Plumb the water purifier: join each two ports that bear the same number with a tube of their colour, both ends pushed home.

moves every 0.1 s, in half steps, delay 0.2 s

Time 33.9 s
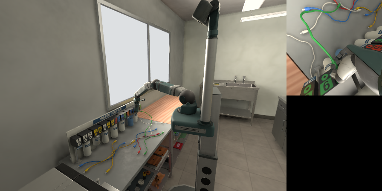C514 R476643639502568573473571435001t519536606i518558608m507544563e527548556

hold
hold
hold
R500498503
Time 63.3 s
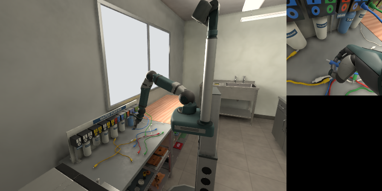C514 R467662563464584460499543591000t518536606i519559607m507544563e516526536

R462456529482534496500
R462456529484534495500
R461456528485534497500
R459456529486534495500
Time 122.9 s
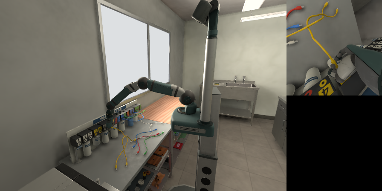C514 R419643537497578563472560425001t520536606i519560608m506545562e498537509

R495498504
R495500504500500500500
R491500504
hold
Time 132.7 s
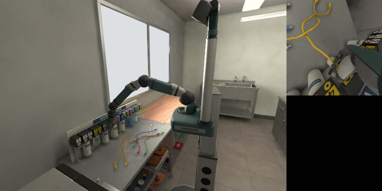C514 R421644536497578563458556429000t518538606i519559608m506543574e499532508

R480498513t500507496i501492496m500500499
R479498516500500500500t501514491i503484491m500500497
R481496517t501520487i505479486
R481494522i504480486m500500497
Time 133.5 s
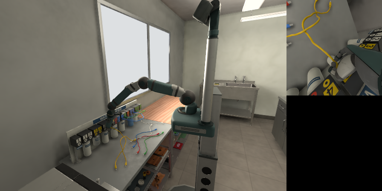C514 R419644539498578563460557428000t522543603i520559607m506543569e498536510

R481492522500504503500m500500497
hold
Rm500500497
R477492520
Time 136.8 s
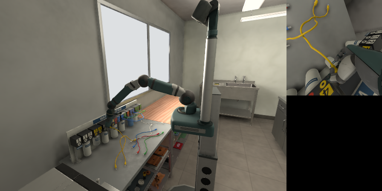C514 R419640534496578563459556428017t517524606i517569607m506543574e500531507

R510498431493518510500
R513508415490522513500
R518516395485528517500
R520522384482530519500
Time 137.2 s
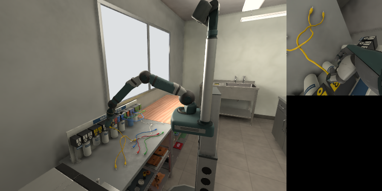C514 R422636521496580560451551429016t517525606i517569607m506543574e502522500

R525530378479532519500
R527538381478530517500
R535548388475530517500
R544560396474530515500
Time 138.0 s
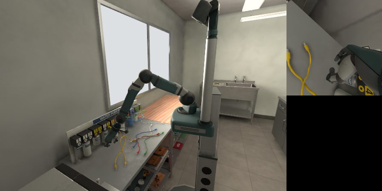C514 R435654477497595532415515449016t517525606i517569607m506543575e501523481

R518542451480516507500
R511532469486512505500
R505518484
hold
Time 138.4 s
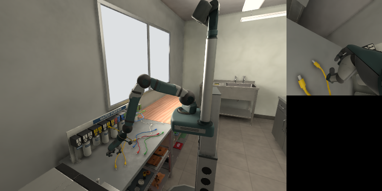C514 R440665464494598517408501461016t517525606i517569607m506543575e499530475

R502500499500500500500
hold
R500504500
R497526502497504500500
R498548504495508496500
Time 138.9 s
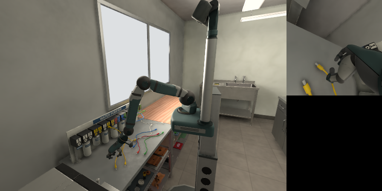C514 R440666463494599515407500463016t517525606i517569607m506543575e499531475

R498556504495508496500
R498550504497506500500
R500530503
hold
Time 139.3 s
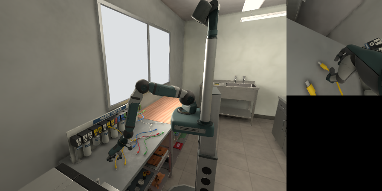C514 R440675463497599512406501467016t517525606i517569607m506543575e496540475

hold
R502500499500500500500
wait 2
R501514502t500502500i500498500
R501528502t501509497i501492497m500500498
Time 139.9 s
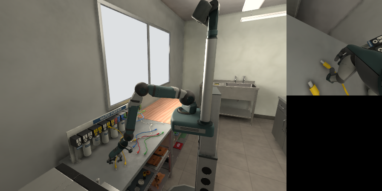C514 R440678463496599512405500467016t517525606i517569607m506543575e495541475

R501536502t500503499i500497499m500500499
R500532500t501510496i502491496m500500497
R500524500t500499501i500499501m500500501
R500516500t500506499i501493498m500500499
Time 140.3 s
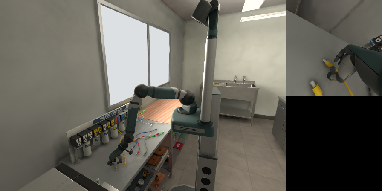C514 R440682464496599512405500468008t517530605i518563606m506543573e494546475

R500508500t500496503i499504503m500500502
hold
R500500500t500495502i499506503
Rt500498501i500502501
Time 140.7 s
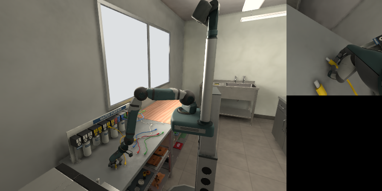C514 R440686464496599512405500468005t518532605i518561606m507543573e494549475

Rt500499500
hold
Rt500505500i500495500
Rt500505500
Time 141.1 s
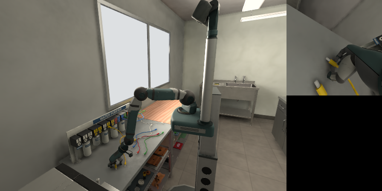C514 R440686464496599512405500468010t518529607i518565608m506543574e494549475

R501500502i500495500
Ri501494500
Rt500500498i501496498
Rt501509494i502490493m500500498
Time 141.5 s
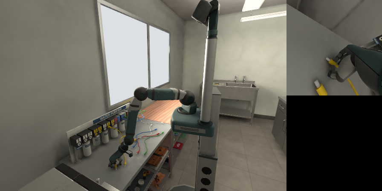C514 R440686464496599512405500468003t518533607i518560608m506543574e494549475

Rt502517489i503484488m500500497
Rt503519489i504483488m500500497
Rt503519490i504482489m500500497
Rm500500497
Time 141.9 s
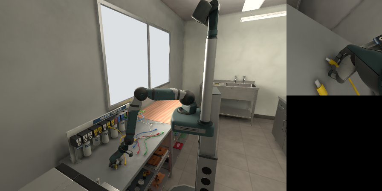C514 R440686464496599512405500468000t518535604i519557606m507543572e494549475

Rm500500497
Rm500500497
hold
Ri504481488m500500497
hold
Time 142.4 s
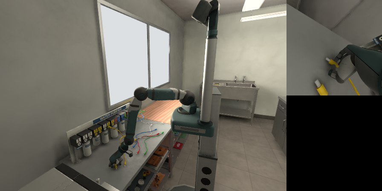C514 R440686464496599512405500468000t518535605i519557607m507543567e494549475

R498492501496506498500m500500497
R497484502493510498500
R495476506491516494500
R492472509488520494500m500501499
R490470513486526491500
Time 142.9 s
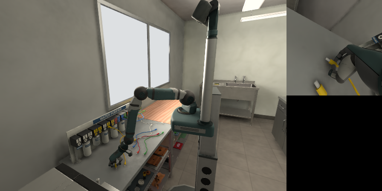C514 R440684464498600509404500472000t518535605i519557607m507543564e494547476

R487470515483530491500
R486470518481534489500
R485470519483534491500
R485472519483534491500
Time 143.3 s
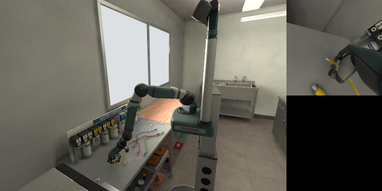C514 R438678466504600498401504491000t518535605i519557607m507544563e495542478

R485474519483534491500
R485476519484534492500
R487476520484534492500
R487476520484534492500
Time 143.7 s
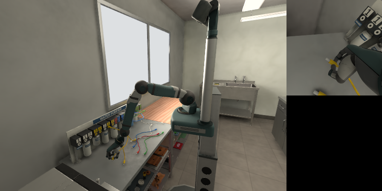C514 R435673469509598483402511514000t518535605i519557607m507544563e495538482

R487476520484534492500
R487478520484534492500
R487478520484536492500
R487478520484536492500
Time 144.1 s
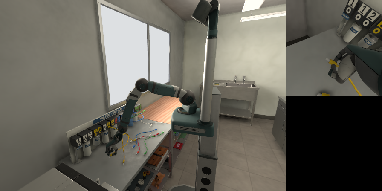C514 R432668472509595470408519535000t518535605i519557607m507544563e496535484

R487478520486534491500
R487478520486534491500
R487478520487536493500
R487478520485536494500
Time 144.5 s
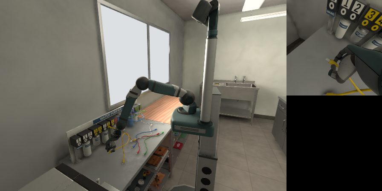C514 R430664475505591459419528552000t518535605i519557607m507544563e497533486

R487478520487536493500
R486480521487536493500
R486480521487536493500
R486478521488536494500
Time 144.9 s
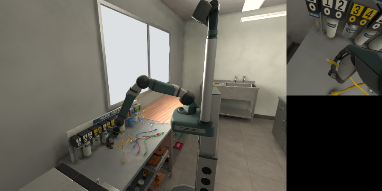C514 R427659479497586448439540568000t518535605i519557607m507544563e498530489

R486478521488536494500
R483478521490536493500
R483480521488536491500
R483480521490536493500
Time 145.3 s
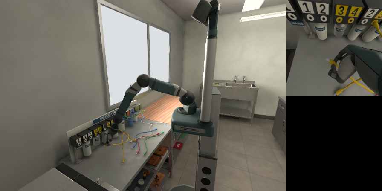C514 R423654483487581443460549577000t518535605i519557607m507544563e498529491

R481480522490536493500
R480480523490538493500
R478480524490538493500
R477482523490538493500
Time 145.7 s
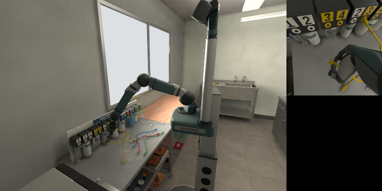C514 R420650486478577441480556581000t518535605i519557607m507544563e499528492

R477482523491536494500
R475484524491536494500
R471484525492538493500
R468486524491538492500
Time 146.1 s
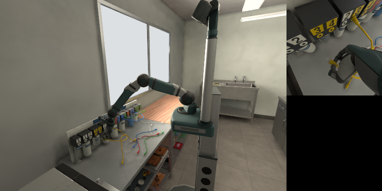C514 R414646492464574443507563578000t518535605i519557607m507544563e498530494

R467488526492538493500
R470494523494532495500
R472498519495526496500
R479502511498520497500
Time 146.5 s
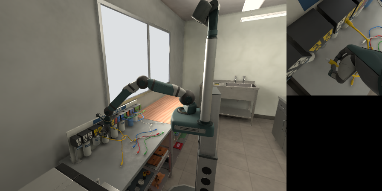C514 R407643497453573450530566569000t518535605i519557607m507544563e496534496

R483504508498514497500
hold
R498500501500502500500
hold
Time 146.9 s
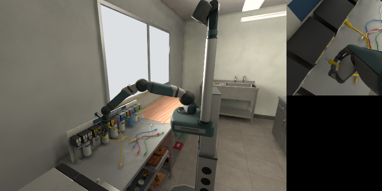C514 R403644500449573454540567563000t518535605i519557607m507544563e495539496

R500500500
hold
hold
R498498501501500494500
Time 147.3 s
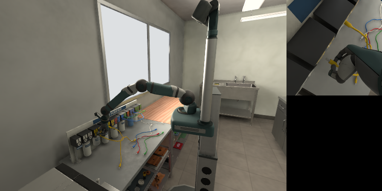C514 R403644500449573455540567563000t518535605i519557607m507544563e495539496

R497498502499498488500
R494498505499498486500
R492498506500498487500
R490498507500498493500
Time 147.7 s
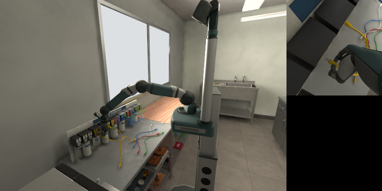C514 R402644500452575454542565563000t518535605i519557607m507544563e494541496

R490500507
R489500506
R489500506
R489498506
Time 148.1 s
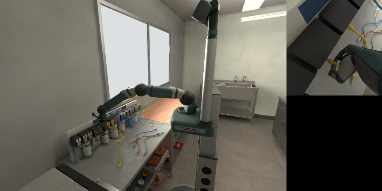C514 R401644501457577453545563563000t518535605i519557607m507544563e493547497

R490498507
R488498507
R483498508
R483498508
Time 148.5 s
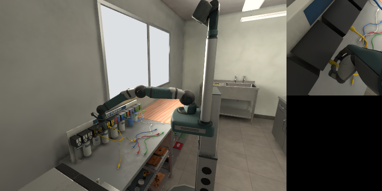C514 R399644502457577453545563563000t517536605i519557607m507544563e493551498

R483496508
R500500500500500500500
hold
hold
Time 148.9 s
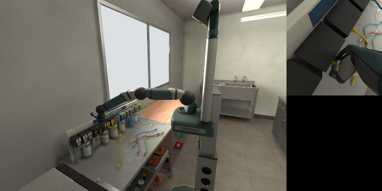C514 R398644503457578453545563563000t516536605i518558608m507544563e492554498

R498498501
hold
hold
R492498503499506506500
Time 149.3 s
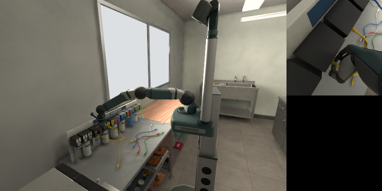C514 R398644503457578453545563563000t517536605i519558608m507544563e492553498

R488498507500510510500
R482498509
R477498510
R474496509
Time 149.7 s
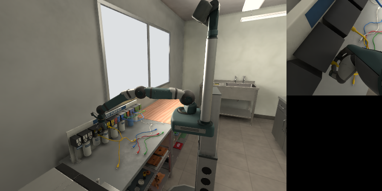C514 R398644503453576455546564561000t516536605i519558608m507544563e493552498

R474494509
R475494507
R481496502
R486496501
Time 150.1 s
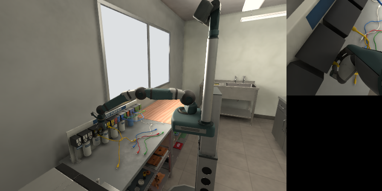C514 R396644503453576455546565561000t514537604i518558608m507544563e492555498

R491496502
R495498504
R500500503
R506500501
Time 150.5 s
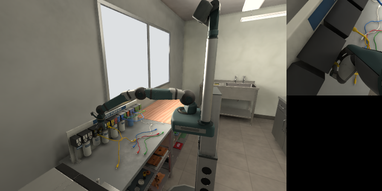C514 R396644503452576456546565561000t515537604i518558608m507544563e492553498

R509500498
hold
R506500498
hold
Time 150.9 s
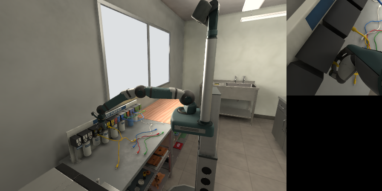C514 R397644503452575455545565561000t517536605i519558608m507544563e493550498

hold
R501500502t501509495i502489494
R500500503t499500500i500499500
Rt500498500i499502500
R498500501t500496502i499504500
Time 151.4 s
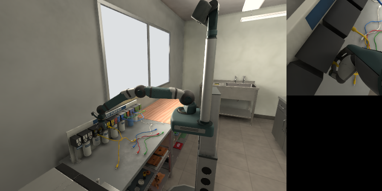C514 R397644503452576455545565561001t517536605i519558608m507544563e493551498

R500500503t500491501i499510499m500499503
R502496503t501489502i499511499m500500506
R509488506500502500500t501492501i499507499m500500506
R516480508t500498500i499501500m500500506
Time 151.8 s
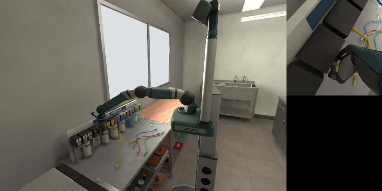C514 R397644504452576455545565561010t516529606i518565608m507544565e493550498

R529472511500502500500t500501499m500500505
R536466510m500500504
R530470507502492503500t500501500
R520476503504480505500
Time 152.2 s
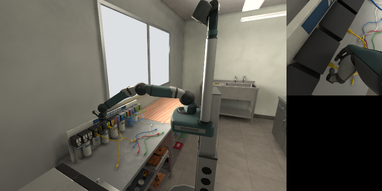C514 R400640505452576456546565561017t517524607i517569608m507544571e494544499

R514480495506468508500m500500501
R514478489509458511500
R521474481511450514500
R525472473512446516500
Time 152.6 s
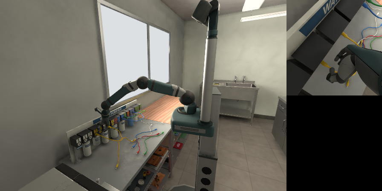C514 R405634505456575451532565569016t517525607i517569608m507544574e498530499

R528474464515442516500
R528474458517442515500
R531476451517442515500
R531478446518442514500
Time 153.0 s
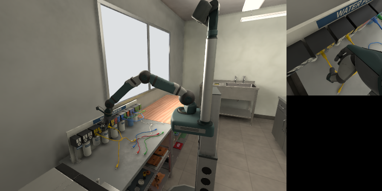C514 R410630500466575444501560580016t517526607i517569608m507544574e502522497

R533482437518442514500
R536486432519444515500
R541498426519444515500
R547510423521444514500
